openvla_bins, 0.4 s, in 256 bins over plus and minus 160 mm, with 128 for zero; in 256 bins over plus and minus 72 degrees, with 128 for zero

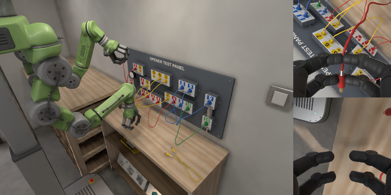R -88 178 1090, 5 86 51, 55 -45 70, 21, tips 18 -19 131, 18 18 131, -18 19 131, -18 -18 131. L -122 -219 1048, 68 54 49, -72 40 57, 0, tips 19 6 130, 18 -4 130, -18 -11 129, -18 11 129. Base. Camera 805, -6 -86 -51

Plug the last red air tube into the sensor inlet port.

128 128 128 128 128 128 50 128 128 128 128 128 128 128 128 128 128 128 128 129 149 140 126 124 135 0 128 128 128 128 128 128 128 128 128 128 128 128 128 128 128
